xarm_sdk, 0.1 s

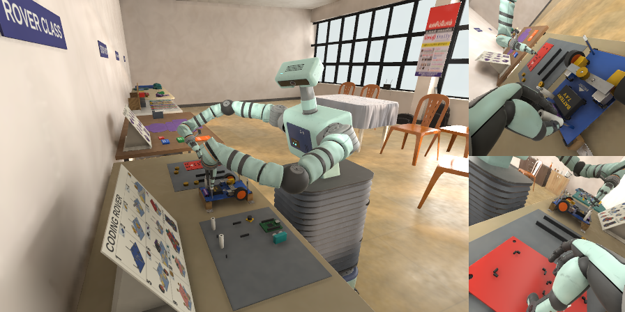R 524 -411 35, -31 0 -95, -2 100 0, 39, tips 13 4 97, 13 74 97, 5 37 63. L 585 57 105, -1 0 -100, 0 100 0, 5, tips 13 -30 104, 20 -48 105, 6 -48 105. Base. Camera 793 930 560, -31 -88 -35, -94 34 -1
right.set_servo_cartesian([523.8, -410.8, 35.5, 179.8, -18.2, -179.0])
right.set_gripper_position(407)
right.move_thumb(12.9, 4.3, 96.6)
right.move_index(12.8, 74.2, 97.0)
right.move_middle(4.8, 36.8, 62.6)
left.set_servo_cartesian([584.8, 57.5, 104.9, 179.9, -0.3, -179.9])
left.set_gripper_position(58)
left.move_thumb(13.0, -30.2, 103.9)
left.move_index(20.4, -48.4, 104.8)
left.move_middle(5.7, -48.2, 105.1)
base.move(0.0, 0.0, 0.0)

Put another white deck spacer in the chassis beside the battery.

right.set_servo_cartesian([523.5, -410.8, 35.8, 179.9, -18.2, -179.0])
right.set_gripper_position(404)
right.move_thumb(12.9, 4.2, 96.6)
right.move_index(12.7, 74.2, 96.9)
right.move_middle(4.8, 36.0, 62.1)
left.set_servo_cartesian([583.2, 58.5, 105.3, 179.9, -0.3, -179.9])
left.set_gripper_position(0)
left.move_thumb(14.9, -39.8, 100.8)
left.move_index(19.0, -42.4, 103.1)
left.move_middle(5.5, -44.3, 103.5)
base.move(0.0, -0.1, 0.0)
